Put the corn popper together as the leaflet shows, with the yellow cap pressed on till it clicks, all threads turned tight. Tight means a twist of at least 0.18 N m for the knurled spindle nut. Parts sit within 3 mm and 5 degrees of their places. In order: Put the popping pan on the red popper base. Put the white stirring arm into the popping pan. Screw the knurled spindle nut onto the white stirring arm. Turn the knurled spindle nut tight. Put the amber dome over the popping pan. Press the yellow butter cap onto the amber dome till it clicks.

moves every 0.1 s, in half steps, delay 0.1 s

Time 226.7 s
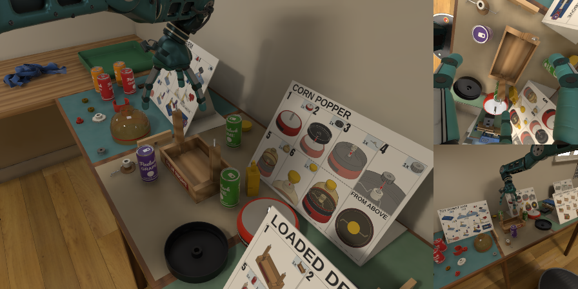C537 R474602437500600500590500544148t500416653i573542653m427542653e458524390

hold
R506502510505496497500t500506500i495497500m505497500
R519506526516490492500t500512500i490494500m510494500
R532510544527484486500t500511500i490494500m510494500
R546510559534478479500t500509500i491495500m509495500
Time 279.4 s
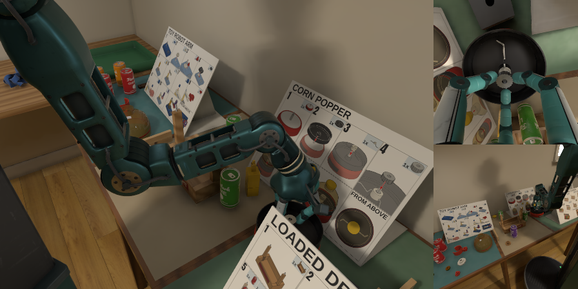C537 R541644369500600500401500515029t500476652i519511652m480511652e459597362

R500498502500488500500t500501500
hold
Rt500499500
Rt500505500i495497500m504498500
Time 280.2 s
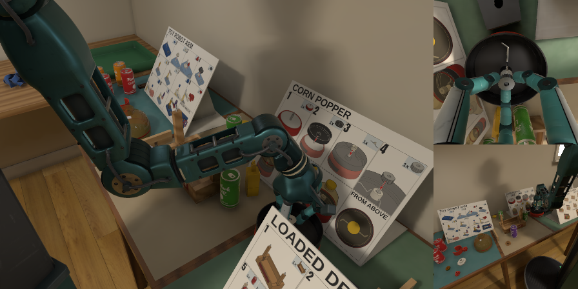C537 R542643369500600500400500506025t500480653i520512653m484509652e459597361

Rt500507497i491495496m506496496
Rt500519492i477487487m520489487
Rt500524488i471483481m526485480
R500500498i472484482m525485482
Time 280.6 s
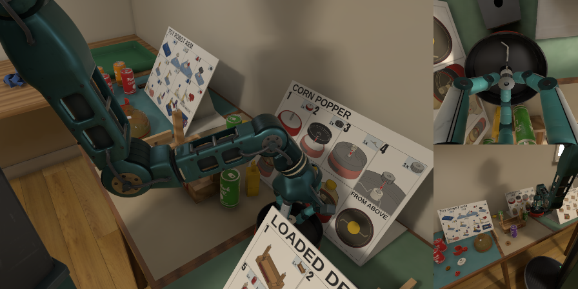C537 R541644369500600500400500506021t500481652i519511652m486508652e459597361

Rt500525486i469482478m528484479
Rt500527484i466480474m530483476
Rt500530482i463479471m533481473
hold
R500498498500522500500
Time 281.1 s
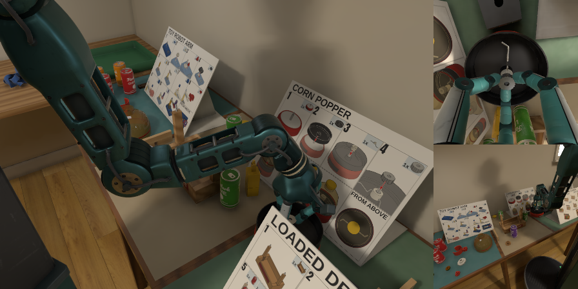C537 R541644369500600500400500506019t500482652i519511652m487507651e459597362

R498498498500558500500m532482473
R498500498500586500500
R498500498500598500500
R496498498500600500500
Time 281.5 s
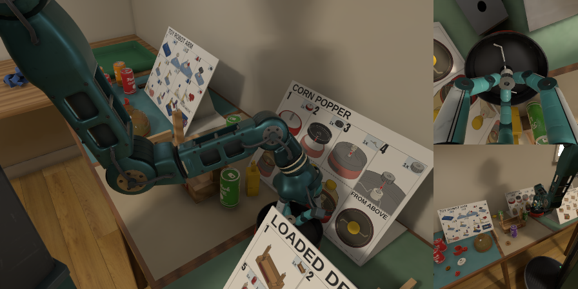C537 R542644369500600500408500538019t500482652i518511652m488507651e461596363

R496498498500602502500
R494498499500602502500
R494498501500602502500t500530481i462479470m531483474
R494498501498582502500
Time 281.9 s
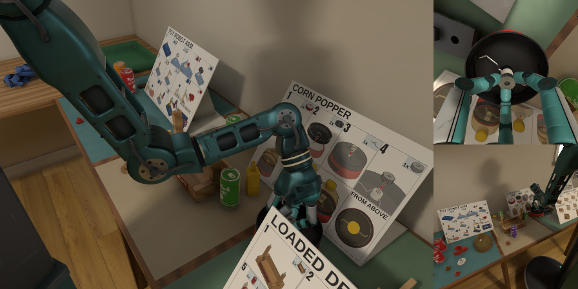C537 R542644369500600500453500589019t500482652i519511652m488507650e470593367

R496498504498546500500i462479471m530484476
R498498502500486500500
Rm528485477
R496498498i462478470m526487479
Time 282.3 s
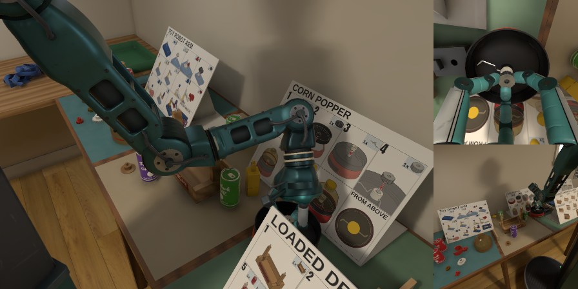C537 R542644369500600500481500598017t500482652i520511652m491505649e475591369

Rm525487480
Rm525487480
R496498498500502500500m526487480
R496498498500508500500i462477470m525487480
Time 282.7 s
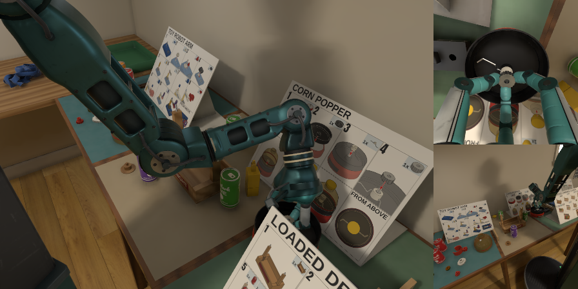C537 R542644369500600500476500597017t500481652i520511652m491505649e474591368

R496498498500514500500t501531480i462477470m525487481
R496498498500518500500t501531480i462477470m525488481
R496498498500518500500t501531480i462477470m525488481
Rt501531480i462477470m525488481
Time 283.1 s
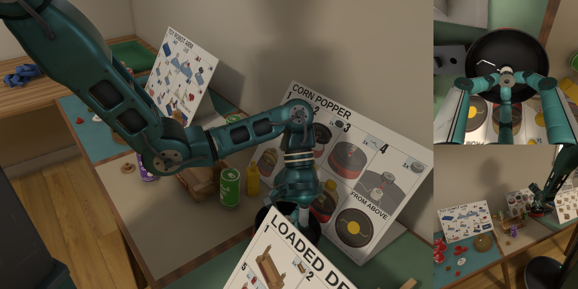C537 R542644369500600500484500599017t500482652i520511652m491505650e476590369

Rt501531480i462476470m525488481
Rt501531480i463476470m525488482
Rt501531480i463476470m525488482
R498498500500500500500t501531480i463476470m525488482
Rt501532479i463476469m525489481
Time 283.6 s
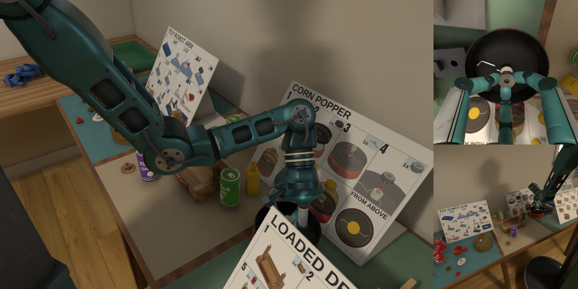C537 R542644369500600500488500599017t500482652i520511652m491505650e476590369

Rt501532480i463475470m524489482
Rt501532479i463475469m524489482
R500500500500500500500t501532479i463475469m524489482
Rt501532479i463475469m524489483
Rt501532479i463475469m523490483
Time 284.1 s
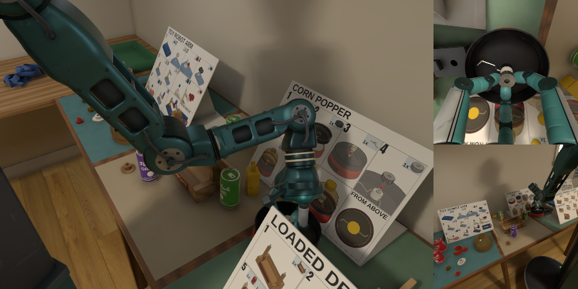C537 R542644369500600500487500599017t500482652i520511652m492505650e477590369

Rt501532479i463475469m523490484
Rt501528483i467478475m520491487
Rt500512494i485489492m509496495
Rt500499500i500500501m499500500
Rt500499500i501500500
Rt500499500i501500500m499501500
Rt500499499i501501499m499501499
R498500500t500497499i502501499m497502499
hold
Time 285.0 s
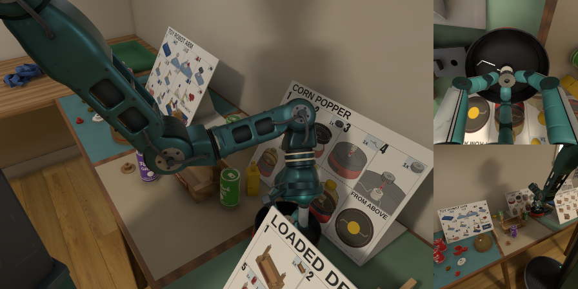C537 R542644369500600500487500599023t500478652i522513653m490506650e477590369

Rt500498500m498501500
Rt500500501i499500500m494503502
Rt500500501i498499500m493504502
Rm493504502
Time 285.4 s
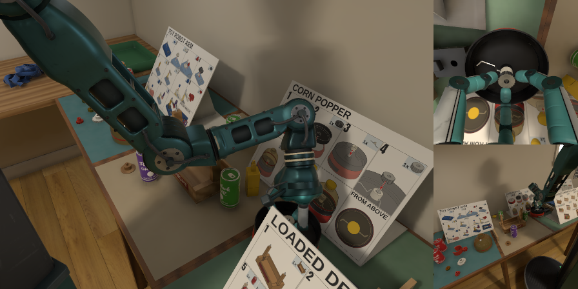C537 R542644369500600500487500599029t500476652i523513652m485509650e476590369

Rt500499500
hold
R494498496500502500500m499501501
R487496493
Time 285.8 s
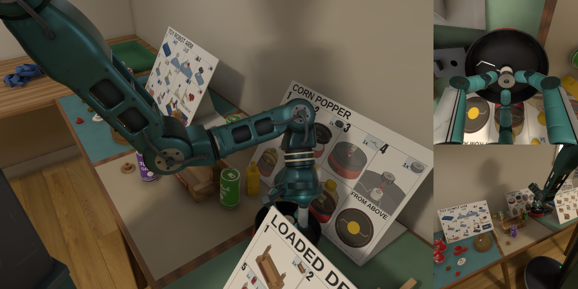C537 R542644369500600500487500599033t500475652i522513652m480512652e476590369

R487496493502472500500
R492498495502430500500
R496500498500404500500
R498500500500402498500
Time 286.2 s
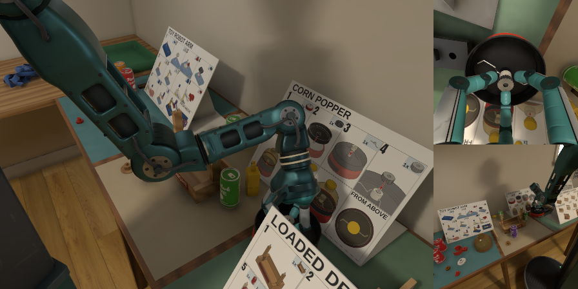C537 R540643368499600501458499591033t500475652i522513652m479512652e471593367

R500500500500432498500
R500500500500470498500
hold
R502500500500500500500t500501500i499499500m501499500
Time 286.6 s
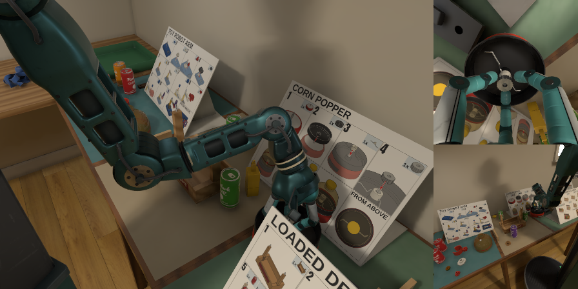C537 R540643368500600501426500568033t500475652i522513652m479512652e464595364

Rt500504500i496498500m504497500
Rt500504500
Rt500504500i496498500m504497500
Rt500504500i496498500m501500500
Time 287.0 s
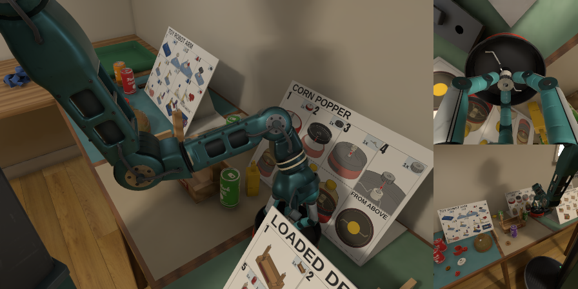C537 R540643368500600500426500568026t500479652i519511652m482511653e464595364

Rt500504500i496498500
Rt500502499i497498499m505497498
Rt500512494i484491491m519489490
Rt500520489i475486483m528484482
Rt500522488i474485481m529483480
Rt500524486i471483479m531482477
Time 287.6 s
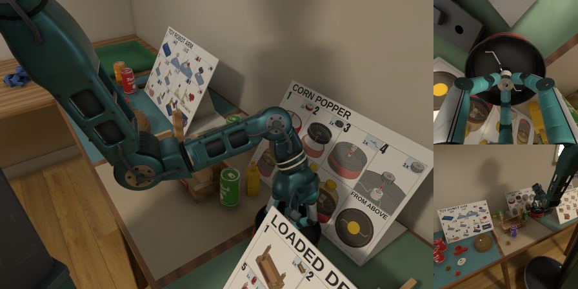C537 R540643368500600500427500568020t500482652i516509652m484509652e464595365

Rt500526484i468482476m534481474
Rt500529482i466480472m536479470
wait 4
R498498500
hold
hold
R498498500500508500500
R498500500500516500500
R498502500500518500500
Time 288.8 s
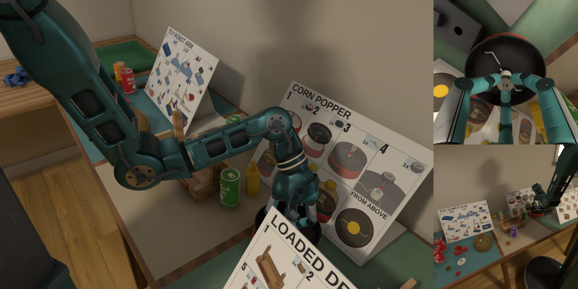C537 R540643368500600501429500571019t500482651i515509651m484509652e464595365

R498502500500518500500t500525485i469482476m533481474
R498502500500520500500t500528483i466481473m536479471
R498502500500520502500
R498502500498516502500
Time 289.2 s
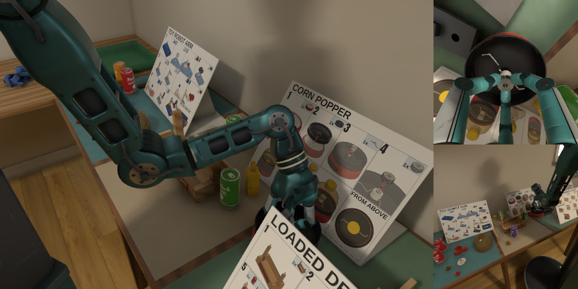C537 R540643368501600501439500579019t500482651i515509651m484509652e465595365

R498502500500512500500
R498502500500510500500
R500500500500500500500
hold
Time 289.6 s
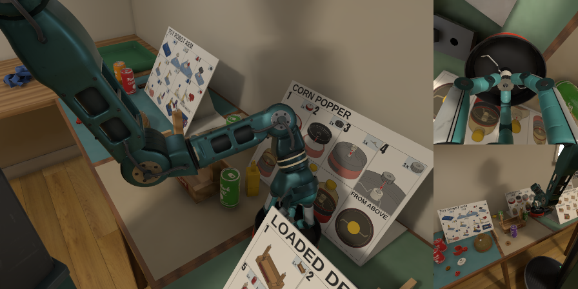C537 R540643368500600500444500583019t500482651i515509651m484509652e467594366

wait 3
Rt500526485i469482476m533481475
Rt500512494i484491491m517490491
Rt500499500i500500501m500500501
Rt500499500i501500500m499500500
Rt500499500i501501500m499501500
Rt500499499i501501499m499501499
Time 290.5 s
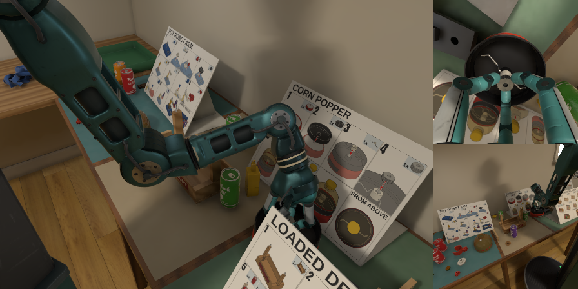C537 R540643368500600500442500581023t500480652i517510652m482510653e466594366

R500500500t500498499i502501499m498501499
hold
Rt500499500
Rt500499501i502501501m499501500
Rt500498501i502501501
Ri502501501
Rm499501501
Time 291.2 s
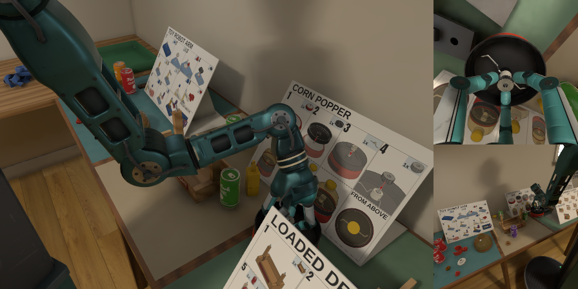C537 R540643368500600500443500582031t500476652i520512652m479512652e467594366

hold
hold
hold
R500502500t500499501
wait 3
R500474500t500497500i504502501m497502500
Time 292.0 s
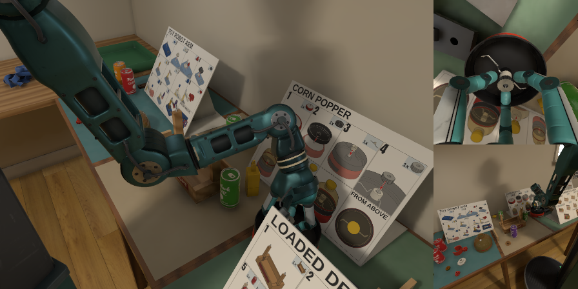C537 R540644368500600500443500582033t500475653i521512652m478513653e467594366

R501450506500498500500t500491500i509505501m492504500
R505436533500492502500t500486499i513507500m488507499
R507442565499484506500t500489500m490506500
R506454595497476508500
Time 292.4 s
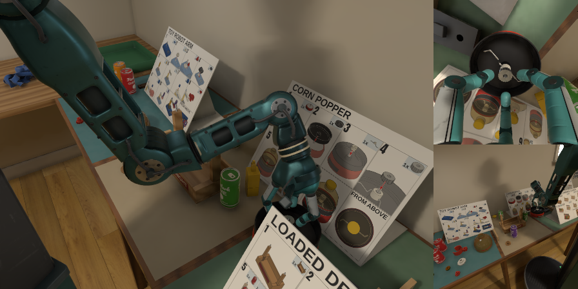C537 R541636370500600500441500581049t500466653i528516653m472516653e468594367

R503472611497470510500
R498484616499468508500
R492488616499468506500
R480486615500468504500
